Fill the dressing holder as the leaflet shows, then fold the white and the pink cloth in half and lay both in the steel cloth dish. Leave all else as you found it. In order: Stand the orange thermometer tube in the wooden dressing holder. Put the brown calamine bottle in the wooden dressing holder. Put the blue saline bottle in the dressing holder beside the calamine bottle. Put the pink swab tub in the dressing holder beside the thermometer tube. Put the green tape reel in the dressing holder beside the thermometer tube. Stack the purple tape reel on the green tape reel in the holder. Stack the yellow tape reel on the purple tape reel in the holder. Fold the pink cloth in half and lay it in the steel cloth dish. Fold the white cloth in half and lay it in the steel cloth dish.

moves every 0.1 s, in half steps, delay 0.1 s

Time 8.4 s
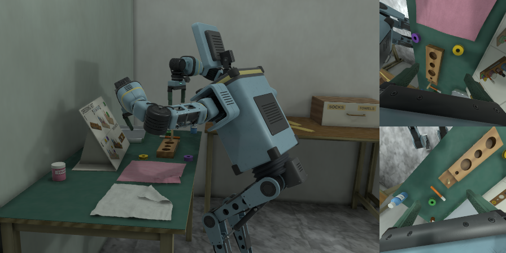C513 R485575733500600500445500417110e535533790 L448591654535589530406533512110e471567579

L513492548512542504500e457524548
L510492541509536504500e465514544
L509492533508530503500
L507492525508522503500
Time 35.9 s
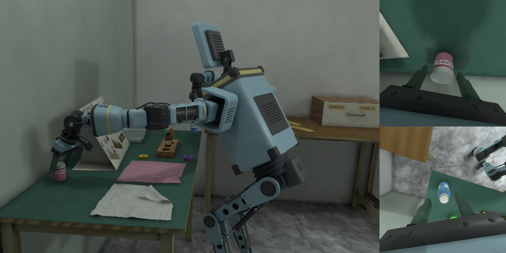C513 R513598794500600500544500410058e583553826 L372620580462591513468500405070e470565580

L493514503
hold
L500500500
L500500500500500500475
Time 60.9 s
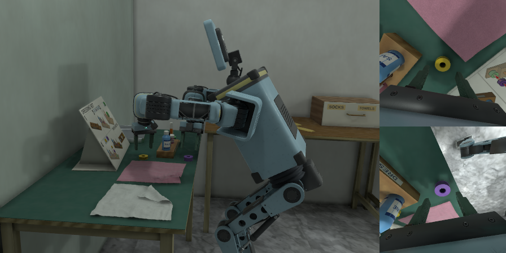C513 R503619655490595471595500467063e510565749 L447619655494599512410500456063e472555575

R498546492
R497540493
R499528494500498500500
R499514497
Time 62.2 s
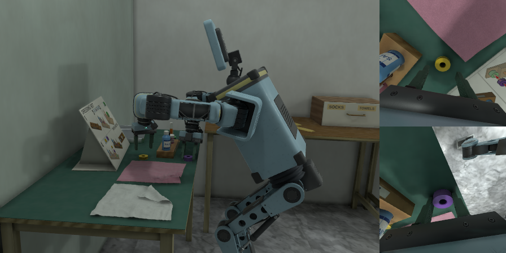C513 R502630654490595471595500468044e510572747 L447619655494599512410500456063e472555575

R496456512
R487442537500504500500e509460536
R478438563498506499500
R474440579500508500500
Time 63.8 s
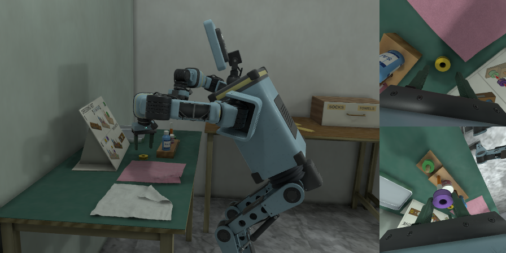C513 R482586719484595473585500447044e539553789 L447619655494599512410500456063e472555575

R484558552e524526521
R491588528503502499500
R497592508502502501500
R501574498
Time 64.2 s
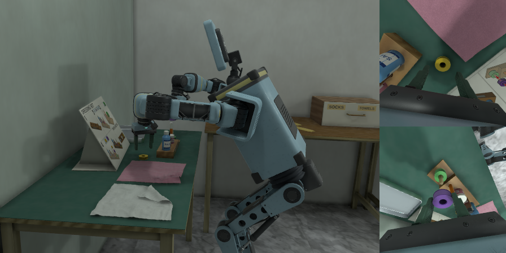C513 R478599728483595474583500445044e544558794 L447619655494599512410500456063e472555575

R503550499
R500524500
R500508500
hold
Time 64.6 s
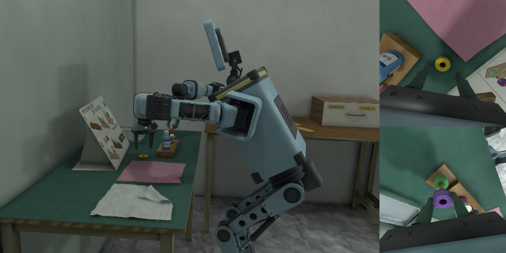C513 R478608728482595474583500444044e545564795 L447619655494599512410500456063e472555575

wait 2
R500508500
R500518500
R500526500
R501530498
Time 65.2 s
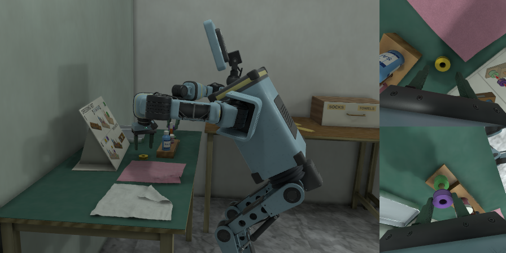C513 R478610728482595474583500444044e545565795 L447619655494599512410500456063e472555575

R501538498e502510501
R500542500
R502536501
R502526501
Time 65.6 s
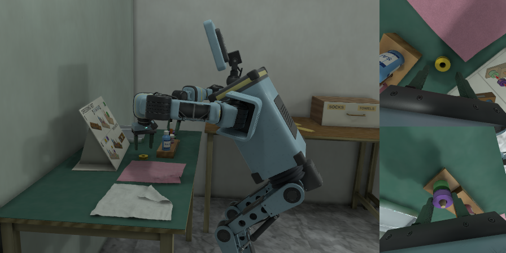C513 R478619728483595474583500444044e545568795 L447619655494599512410500456063e472555575

R500512500
hold
R500504500
hold
R500504500500500500516 L500502500
L501514503
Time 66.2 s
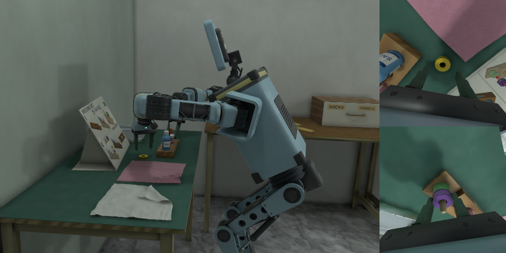C513 R478621728482595474583500444044e545569795 L447619655494599512410500456063e472555575

L499528504
L499542504
L498548503
L499540502
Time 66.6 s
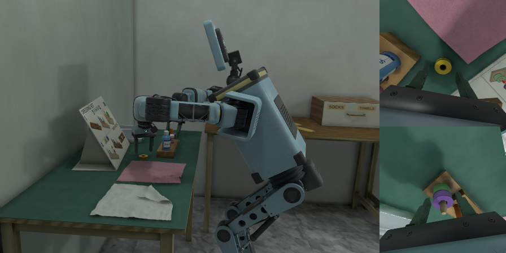C513 R478621728482595474583500444060e545570795 L447624656494599512410500456063e471558576

L499526502
L499514502
hold
L500500500
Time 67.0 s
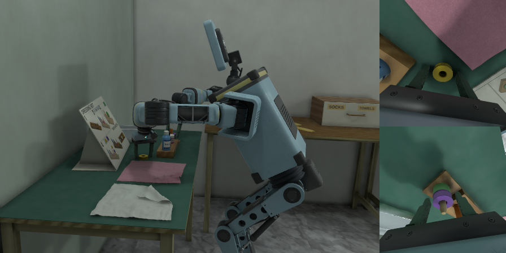C513 R478621728482595474583500444060e545570795 L447631656494599512410500455063e471561577

L502500501500502500474
hold
L500500500500500500500
hold
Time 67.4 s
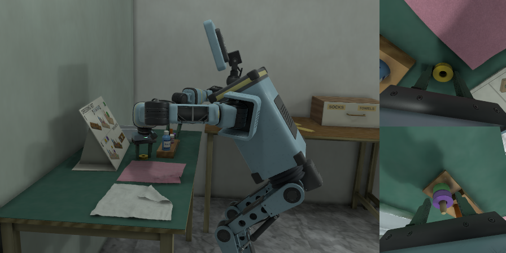C513 R478621728482595474583500444060e545570795 L447631657494599512410500456045e471561577

hold
hold
R502482504 L501478503500500500490
R506464509501502498500 L505454511e500472507
R521452529502510497500 L515440537
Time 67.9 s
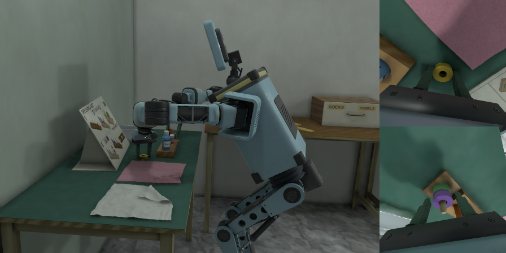C513 R479620729482595474583500444060e545569795 L447629657494599512410500456044e471560577

R537450552502516497500 L527438563
R548456567503520495500 L535442580
R552458572503522495500 L536444588e488468577
R554460574503522495500 L538448589e492466582
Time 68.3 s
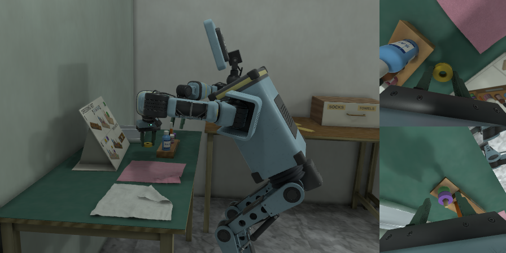C513 R486609739482596478577500436060e554564800 L452616669494599512410500456044e469553587

R554460574503522495500 L536448588e496470583
R555460575503522495500 L536448588e502470582
R554458574503522495500 L537444591
R554460574505522493500 L539448588
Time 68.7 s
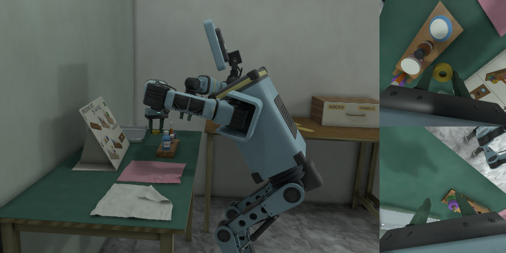C513 R496602753482597483566499425060e571561806 L459606686494599512410500456044e468546605

R554460574505522493500 L538448589
R552462570505520496500e564488506 L538448589e525470590
R546466563505518496500 L538448589e532468590
R536474547503514495500 L538450589
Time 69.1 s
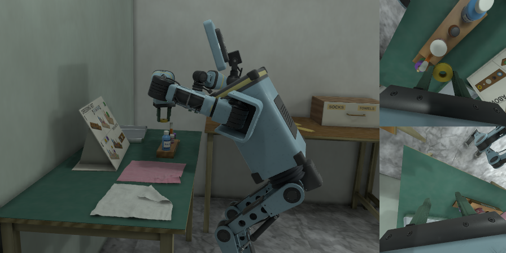C513 R509592771483598489551500414060e586559808 L469593708494599512410500456044e472540624

R524484531502510497500 L536462588
R510492517 L529506574
R503498507500502500500 L524556553
L512588528e500540524
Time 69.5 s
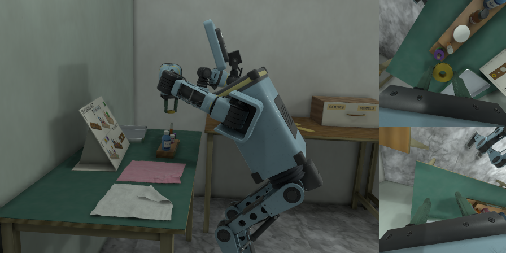C513 R515588778484598492544500410060e592559808 L477587726494599512410500456044e479538643

L502594508502500501500e491540506
L500576500e490534500
L501550498e494520501
L501524498e497510501
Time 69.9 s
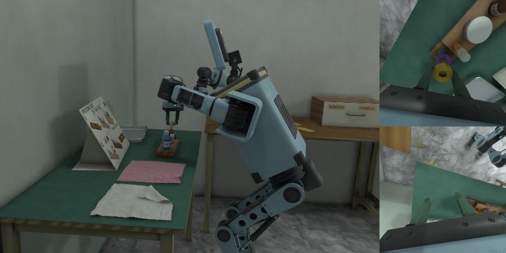C513 R515588778484598492544500410060e593559808 L478605730494599512410500456044e479547646

L501508498
hold
hold
hold
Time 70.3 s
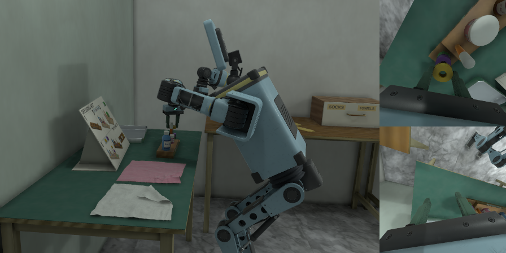C513 R515588778484598492544500410060e593559808 L478608730494599513410500456044e478548646

L500510500
L501522498
L501530498
L500528500
L500526500
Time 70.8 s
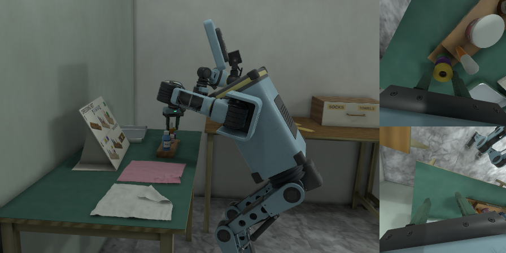C513 R515588778484598492544500410060e593559808 L478612729494599512410500456044e478551646

L502524501
L500516500
hold
hold
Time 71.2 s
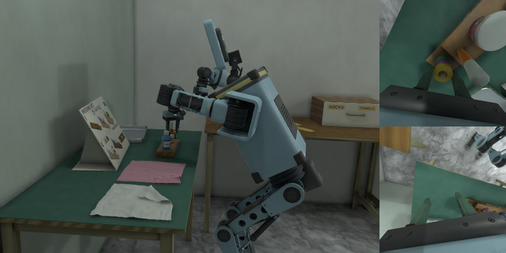C513 R515588778484598492544500410060e593559808 L478617730494599513410500456044e478553647

R495502479500496500500 L501504498498500499515
R491502457500494500500 L501502498
R485500434501490498500 L498484499
R481500414501486498500 L498458499
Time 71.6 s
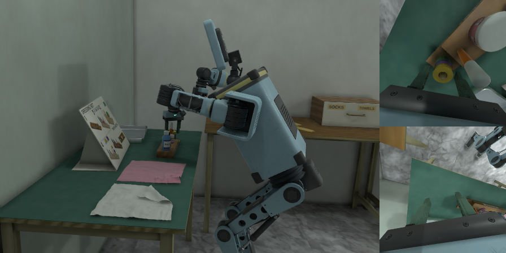C513 R514588772485598492547500412060e590558808 L478617729495599512410500456059e478553647

R479502403500484500500e431482491 L497432498e506456495
R480504399500484500497e426480488 L497416491500502500500e505450486
R480502399500484500500e418482482 L493422464500510500500
R479502400498484499497e415482475 L489440434500516500500
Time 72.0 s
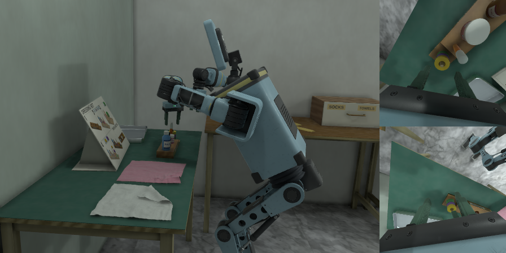C513 R510588754486599491556501417058e575555806 L478604728494599512410500457059e478546645

R477502399498484499500e414482470 L485464412500522500500
R478504398501484498500e406482460 L485486402500526500500
R479502400500484500500e409482452 L485494399500526500500
R479502400500484500495e413482447 L485494399500524500497
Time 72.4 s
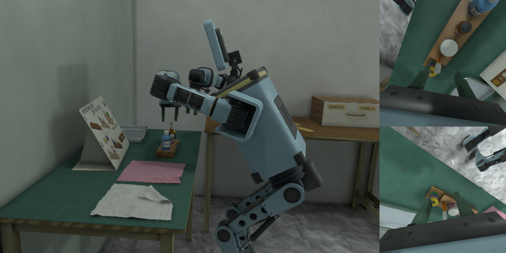C513 R505589732488599490565500424055e555551799 L475595711496599513404500471059e472541627

R479502400500484500500e416484442 L486494400498524499500
R477502399500484500500e419484434 L486496400498526499496
R479504400500484500500 L485498399499526497500
R479502400500484500496 L485494399501526498497
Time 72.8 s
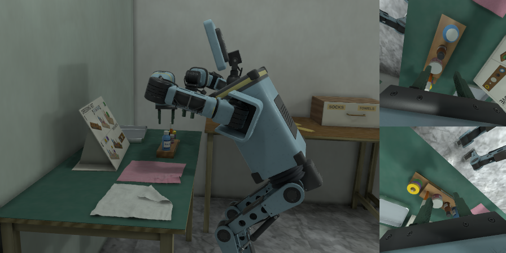C513 R500590707490599489575500434050e536547786 L472594686499599514400500493055e469542605

R479502400500484500500 L485494399500526500500
R479502400500484500500 L485496399498524499500e519512406
R478502405500484500500 L485496399498524499500e526510406
R481502414500486500500 L485494399500526500496e531514410
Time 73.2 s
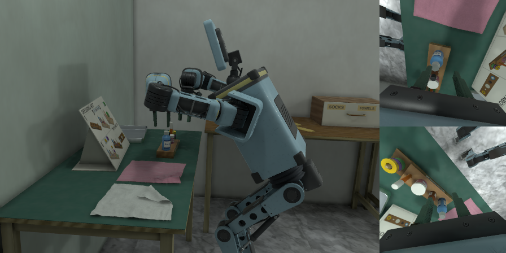C513 R496590688492599488582500442046e521546768 L469593667501599514400500509052e471546583

R487502435500490500500 L485494399500526500500e536516413
R491502457500494500500 L485496399500526500500
R495502479500496500500 L485496402500526500500
L485496402498524499500
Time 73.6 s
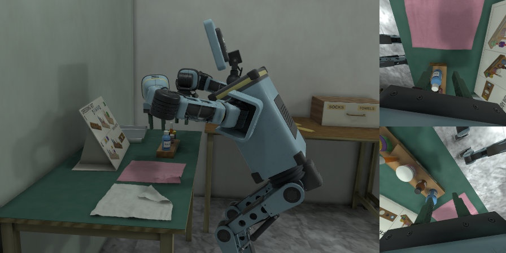C513 R493591672493599488586500449046e515545754 L465592642504599514405500531048e479549563

R500500500 L486496405498524499500
L487496413500522500497
L491496433500516500500
L492496455499512502500
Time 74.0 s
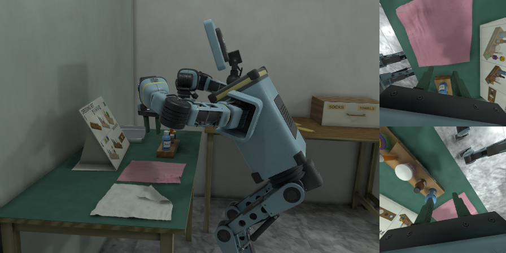C513 R493591672493599488587500450046e514545753 L462591622507599513411500546045e489554548

L495498479
L499500494
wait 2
B501500501
B504499508
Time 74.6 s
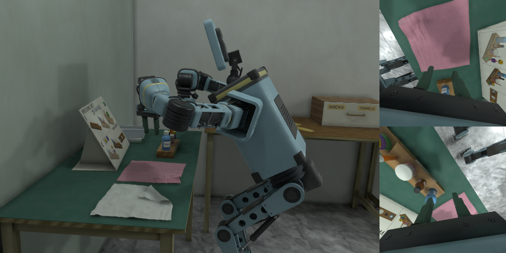C513 R493591672493599488587500450046e514545753 L462591618507599512413500550045e492556545

B510498522
B517497538
B524496551
B529495561
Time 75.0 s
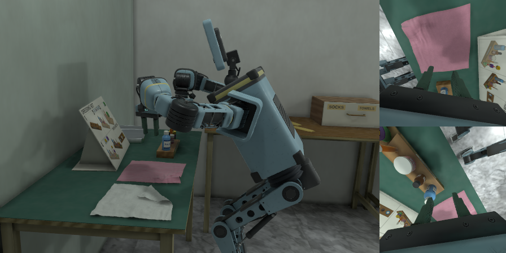C513 R490591669494599488589500454046e505545751 L461590614506599512411500546045e496556542

B532495567
B533495570
B532496568
B529496562
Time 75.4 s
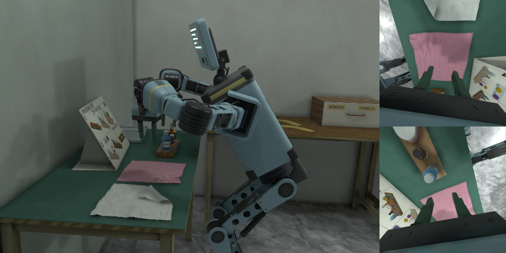C513 R476591654497599487597500474046e476545738 L460590594503599513403500526045e509556531

B524496553
B518497541
B512498526
B505499511
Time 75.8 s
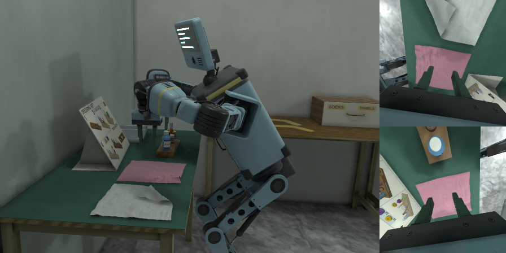C513 R469591641499599487600500490046e455545723 L462591578501599514400500510045e521556525

hold
hold
hold
hold
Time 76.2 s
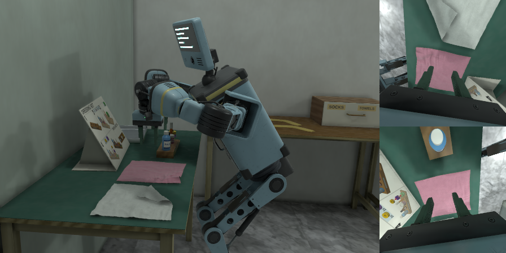C513 R468591639499599487600500492046e452545721 L463590577501599514400500508045e522556524

hold
hold
hold
R499520497503500499500 L499520504497500501500
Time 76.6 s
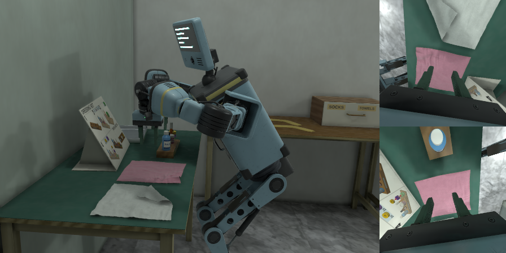C513 R468591639499599486600500492046e452545722 L463591577501599514400500508045e522556524

R499546494506500499500 L500546510494500501500
R497572491508500498500 L500572514493502500500
R498588489510502500500 L499588519490502500500
R499594487512502501500e499540466 L500594522487500501500
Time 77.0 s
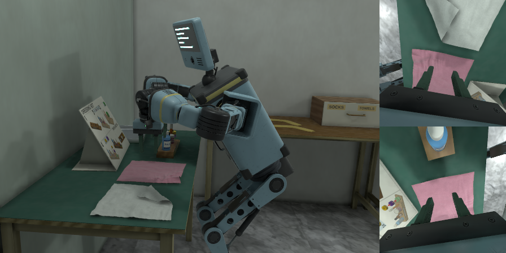C513 R468602637500600491600500492046e452550719 L463602579501600509400500508045e521558524

R498590489512500501500e501534467 L499590519487502501500
R497570491510500500500 L500570514492502502500
R499546494 L500546510494500501500
R499520497503500499500 L501522506e493498503
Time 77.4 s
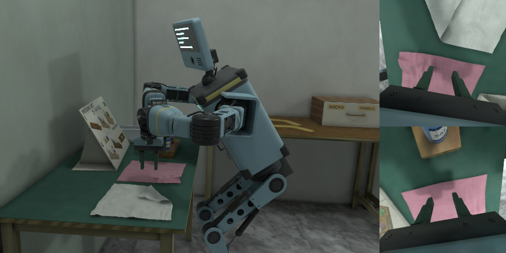C513 R467619635500600499600500491046e452558711 L463619582500600502400500509045e516563526

R500508500
hold
hold
hold
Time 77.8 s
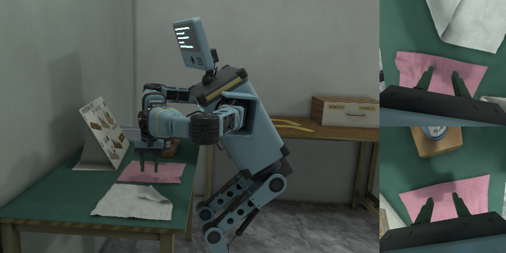C513 R467622635500600500600500491046e452559710 L463621583500600500400500509045e515563527

R502514504497502501500 L498514499503498499500
R504528508 L499530497503496499500
R503540507497502501500 L499540497503496499500
R502542504 L498542499
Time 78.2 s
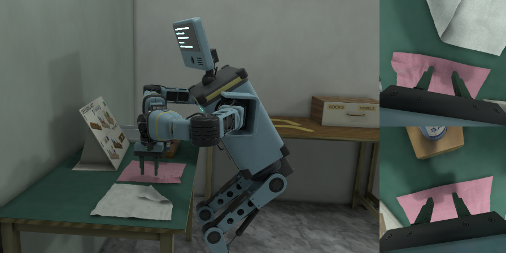C513 R468625636500600499600500490046e451561711 L463625583500600501400500507045e515564526

R502536501 L500536500
R500526500 L500526500
R500512500 L500512500
hold
